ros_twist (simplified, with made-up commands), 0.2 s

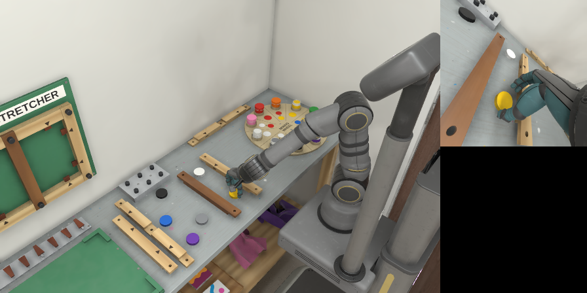R 378 166 20, 0 0 -100, 94 -35 0, 53, tips 13 6 104, 18 72 106, 3 72 105. Base. Camera -224 878 1019, 52 -55 -65, -74 -68 -1

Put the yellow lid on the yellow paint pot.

twist: {linear: {x: 0.001, y: 0.000, z: -0.040}, angular: {x: 0.00, y: 0.00, z: 0.00}}
gripper: {position: 0.048}
thumb: {thumb_x: 0.000, thumb_y: 0.021, thumb_z: 0.000}
index: {index_x: 0.000, index_y: -0.016, index_z: 0.000}
middle: {middle_x: 0.000, middle_y: -0.021, middle_z: 0.000}
cmd_vel: {linear: {x: 0.000, y: 0.000}, angular: {z: 0.00}}
